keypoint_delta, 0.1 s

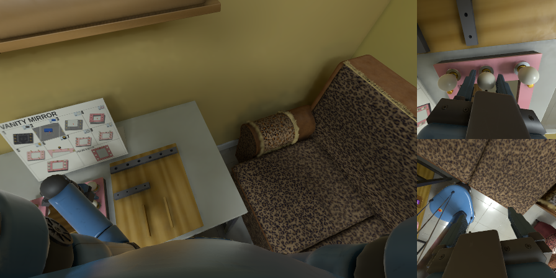R 511 767 -92, 0 100 0, 90 0 -44, 94. L -474 805 199, 0 100 0, 7 0 -100, 48. Base. Camera 884, 0 84 54, 100 0 0

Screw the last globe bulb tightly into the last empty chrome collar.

R500500500 L500500500529500508471500491 B500500500
